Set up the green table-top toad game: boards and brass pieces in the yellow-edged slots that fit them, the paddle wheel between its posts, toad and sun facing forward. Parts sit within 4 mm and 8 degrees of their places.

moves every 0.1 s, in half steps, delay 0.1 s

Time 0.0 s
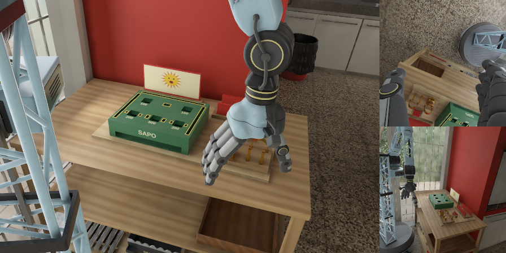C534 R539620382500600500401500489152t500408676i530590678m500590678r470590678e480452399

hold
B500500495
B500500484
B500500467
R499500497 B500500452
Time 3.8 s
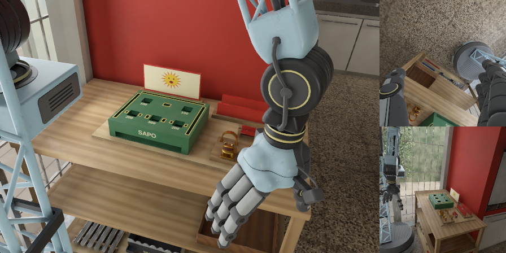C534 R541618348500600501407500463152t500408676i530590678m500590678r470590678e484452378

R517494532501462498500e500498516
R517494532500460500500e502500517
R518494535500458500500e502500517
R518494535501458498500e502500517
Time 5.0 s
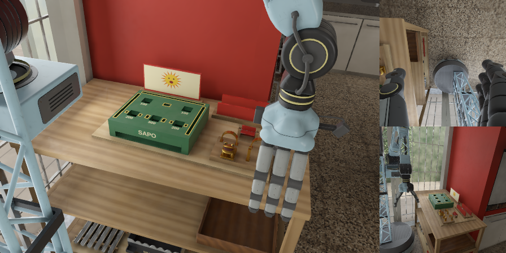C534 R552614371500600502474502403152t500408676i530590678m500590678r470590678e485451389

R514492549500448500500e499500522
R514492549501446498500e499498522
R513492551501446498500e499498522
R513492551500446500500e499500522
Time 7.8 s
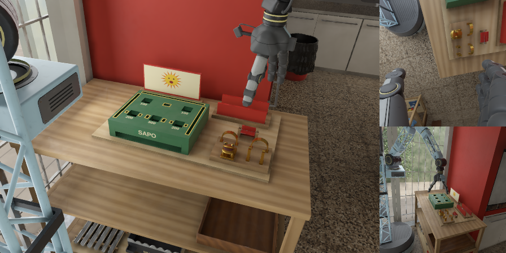C534 R556601452499600502545499589152t500408676i530590678m500590678r470590678e477451424

R488490551500448500500e491500520
R487492550500450500500e491500520
R487492548500450500500e492500519
R486492547500452500500e490500518
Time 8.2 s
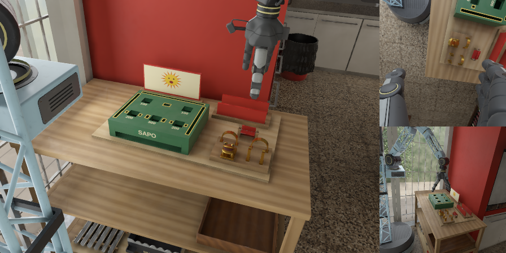C534 R553600461499600501514499599152t500408676i530590678m500590678r470590678e475451427

R487490545500454500500e489500517
R485490544501456498500e489500517
R487492541501456498500e490498515
R485492540500456500500e491498516
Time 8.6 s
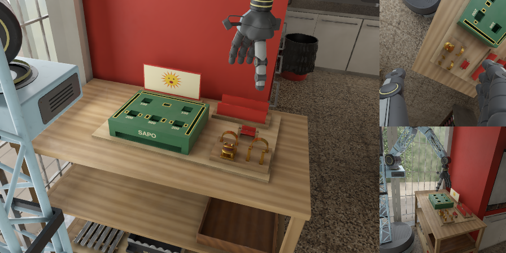C534 R550597471500600501476499597152t500408676i530590678m500590678r470590678e473451432

R485492540500458500500e491500516
R485492540500460500500e490500515
R484492537500462500500e491500513
R484492533500464500500e491500513
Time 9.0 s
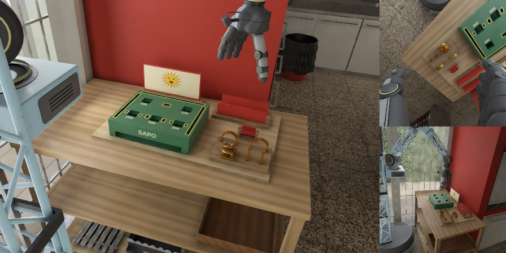C534 R547596479499600500449499586152t500408676i530590678m500590678r470590678e471451435

R484494533500466500500e491500513
R485494531500466500500e492500511
R486494529500468500500e492500510
R487494527500470500500e492498510
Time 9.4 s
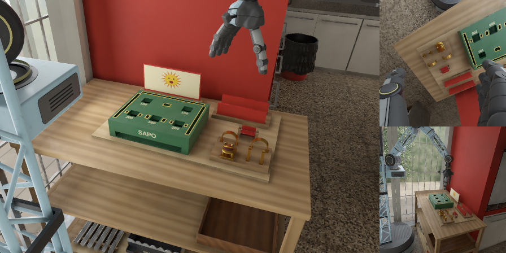C534 R544595486499600500429499571152t500408676i530590678m500590678r470590678e469451437

R487494527500472500500e492498510
R488494526500474500500e492498510
R488496523500476500500e493500508
R489496519501478498500e492500507
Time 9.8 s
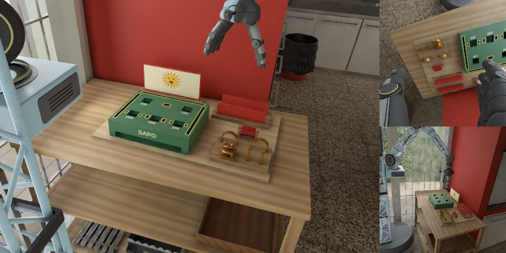C534 R541593491499600500417500556152t500408676i530590678m500590678r470590678e468451439

R489496519501478498500e492500507
R490494518500480500500e494500506
R491496516500482500500e497500505
R493498512500486500500e497500505
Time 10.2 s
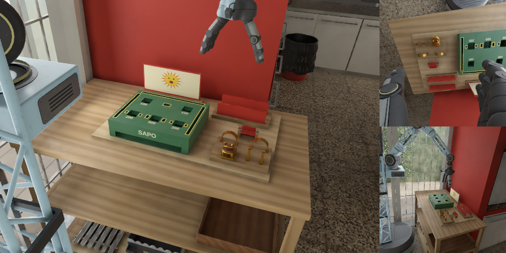C534 R539593495500600500410500543152t500408676i530590678m500590678r470590678e466451441

R493498512500488500500e497500505
R494496511500488500500e497500505
R495498509500490500500
R496498507500494500500
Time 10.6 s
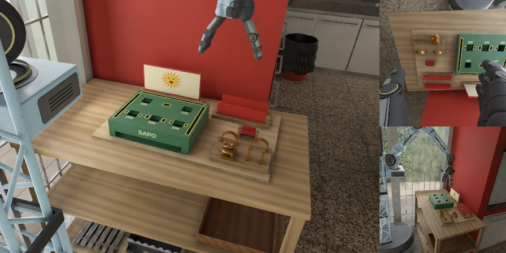C534 R538592497500600500406500535152t500408676i530590678m500590678r470590678e466450442

R497498505500496500500
R498498504500496500500
hold
hold
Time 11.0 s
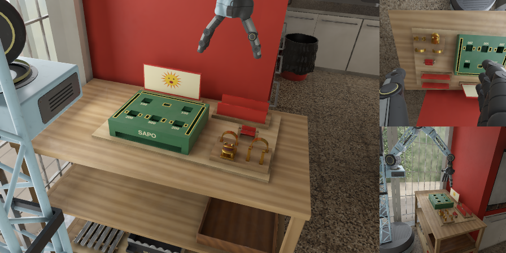C534 R538592498500600500406500533152t500408676i530590678m500590678r470590678e466450442

hold
R498500499
R498504499
R500512500e499512502
R500524500e499526502
R500536500e498538499
